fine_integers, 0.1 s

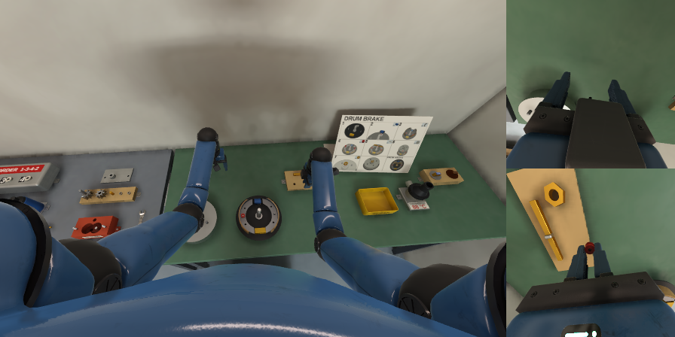R 539 -225 937, 1 0 -100, -99 -13 -1, 17. L 580 209 967, 0 0 -100, 21 -98 0, 74. Base. Camera 100 4 1747, 53 3 -85, 6 -100 0
53922,-22502,93651,-23595,20687,-120,1681,58020,20865,96711,31222,3257,-82,7396,0,0,0

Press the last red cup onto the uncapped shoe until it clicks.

50522,-19012,95019,-23606,20686,-35,0,58008,20881,96723,31218,3257,-73,7396,-4,3,0
